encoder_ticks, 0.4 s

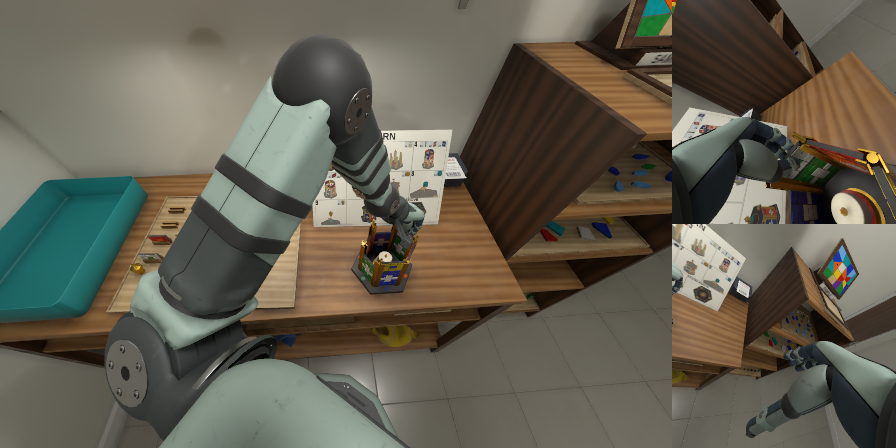R joints 169 53 58 123 79 -21 -25, 405 -253 422, 1 0 -100, 100 0 1, 81, tips 13 -10 103, 18 89 104, 3 90 105, -11 90 102. L joints 133 -6 4 109 -13 13 -15, 536 91 142, 1 -4 -100, -91 41 -3, 1, tips 13 -33 104, 21 -46 105, 4 -46 105, -9 -36 47. Torso joints 738. Base. Head 33 53. Camera 117 40 683, 51 33 -80, 55 -84 0
3972,2650,2705,3450,2947,1807,1768,81,13,-10,103,18,89,104,3,90,105,-11,90,102,3565,1980,2093,3286,1895,2194,1883,1,13,-33,104,21,-46,105,4,-46,105,-9,-36,47,738,0,0,2048,2425,2648

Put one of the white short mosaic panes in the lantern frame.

3972,2650,2705,3449,2947,1807,1768,81,13,-10,103,18,89,104,3,90,105,-11,90,102,3558,1980,2092,3285,1894,2200,1881,1,16,-52,96,17,-35,101,4,-37,101,-9,-35,47,738,0,0,2048,2424,2647
